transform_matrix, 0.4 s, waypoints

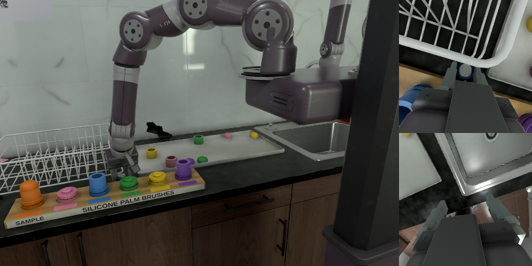R 328 -244 201, 12 -3 -99, -21 -98 0, 94. L 391 528 24, 45 7 -89, 15 -99 0, 40. Base. Camera -492 554 451, 89 -32 -31, -34 -94 -2
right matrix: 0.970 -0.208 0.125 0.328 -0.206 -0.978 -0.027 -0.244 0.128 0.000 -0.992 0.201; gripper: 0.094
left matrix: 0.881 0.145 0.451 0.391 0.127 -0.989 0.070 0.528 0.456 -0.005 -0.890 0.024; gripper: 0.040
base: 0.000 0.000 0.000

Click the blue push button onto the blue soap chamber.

left matrix: 0.880 0.145 0.452 0.387 0.126 -0.989 0.071 0.526 0.458 -0.006 -0.889 0.035; gripper: 0.026
